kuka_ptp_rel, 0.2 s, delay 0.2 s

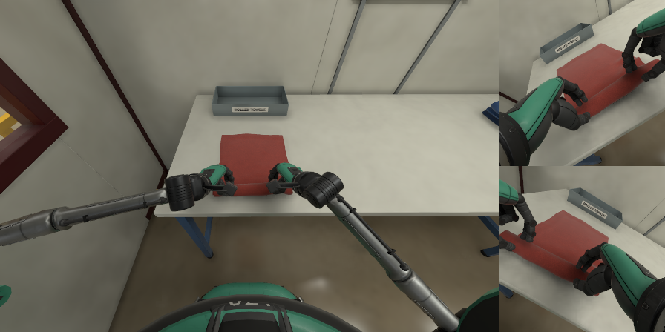R joints 5 30 -28 124 12 -63 40, 435 -83 850, 10 26 -96, 99 9 13, 21, tips 15 29 124, 24 64 125, 6 65 125, -10 40 66, -21 39 60. L joints 49 54 -79 125 13 -55 83, 428 69 851, 10 -26 -96, -98 11 -13, 21, tips 15 -29 124, 23 -65 125, 6 -64 125, -10 -40 66, -21 -39 59. Torso joints 290. Base. Head 0 46. Camera 114 0 1340, 64 0 -77, 0 -100 0

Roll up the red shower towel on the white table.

R: PTP_REL {A1 -1.70, A2 0.01, A3 -0.19, A4 0.19, A5 -2.80, A6 2.81, A7 0.54}
L: PTP_REL {A1 -2.02, A2 0.01, A3 -0.15, A4 0.45, A5 -5.17, A6 -0.18, A7 2.23}
L: GRIP(20.6)
